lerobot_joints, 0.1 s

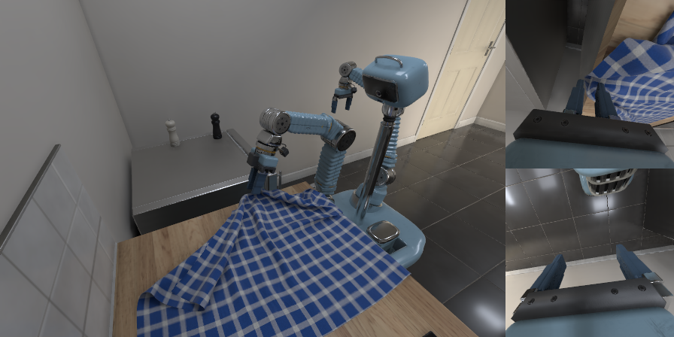R joints -12 12 16 64 -23 113 21, 425 -202 931, 0 0 -100, 0 100 0, 94. L joints 76 -28 -17 80 -11 83 -4, -36 576 943, -11 39 -91, -99 -5 10, 24. Torso joints 238. Camera -575 806 1405, 77 -33 -55, -41 -91 -4
{"right_j1.pos": -11.7, "right_j2.pos": 11.6, "right_j3.pos": 16.5, "right_j4.pos": 63.5, "right_j5.pos": -22.8, "right_j6.pos": 113.5, "right_j7.pos": 20.6, "right_grip.pos": 100, "left_j1.pos": 75.7, "left_j2.pos": -27.8, "left_j3.pos": -16.6, "left_j4.pos": 79.6, "left_j5.pos": -11.5, "left_j6.pos": 83.3, "left_j7.pos": -3.8, "left_grip.pos": 25, "t1.pos": 238.4}

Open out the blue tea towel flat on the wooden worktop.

{"right_j1.pos": -11.7, "right_j2.pos": 11.6, "right_j3.pos": 16.5, "right_j4.pos": 63.5, "right_j5.pos": -22.8, "right_j6.pos": 113.5, "right_j7.pos": 20.6, "right_grip.pos": 100, "left_j1.pos": 75.9, "left_j2.pos": -27.7, "left_j3.pos": -15.5, "left_j4.pos": 79.4, "left_j5.pos": -11.7, "left_j6.pos": 83.6, "left_j7.pos": -2.9, "left_grip.pos": 38, "t1.pos": 238.5}
